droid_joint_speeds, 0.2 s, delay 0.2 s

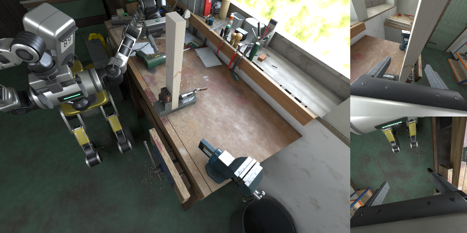R joints 157 6 -104 76 -25 103 -111, 279 23 1151, 0 0 -100, 0 100 0, 110. L joints 69 140 -19 107 -43 67 -2, 239 448 1226, 91 1 -41, 1 -100 1, 91. Torso joints 253. Camera 802 163 1632, -48 30 -83, 47 88 5

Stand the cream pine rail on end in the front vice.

[0.00, 0.01, 0.00, 0.01, 0.00, 0.00, 0.00, 0.00, 0.06, -0.08, 0.03, 0.02, -0.08, 0.04, 0.03, 0.18, 0.000]
